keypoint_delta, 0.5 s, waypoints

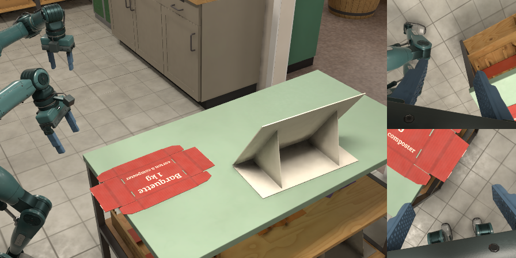R -385 828 1134, 30 95 -5, -18 0 -98, 100. L -503 811 1579, 0 100 0, 99 0 -16, 60. Base. Camera 1862, 0 57 82, 100 0 0

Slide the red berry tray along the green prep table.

R500500500 L500500500 B509552463
